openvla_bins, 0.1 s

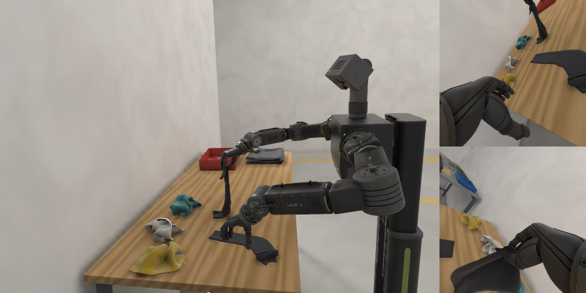R 28 106 1500, -34 94 -1, -80 -30 -51, 0, tips 13 34 104, 18 47 105, 2 42 106, -11 39 102, -23 40 92. L 59 296 1006, 0 96 28, 69 21 -70, 66, tips 12 0 104, 18 -78 105, 4 -79 105, -11 -79 102, -23 -80 90. Base. Camera 676, -6 -97 -22

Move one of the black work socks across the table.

133 133 130 127 127 129 0 128 128 128 128 128 128 128 128 128 128 128 128 128 128 128 128 128 128 128 128 128 209 128 128 128 128 128 128 128 128 128 128 128 128 128 128 128 128 128 128
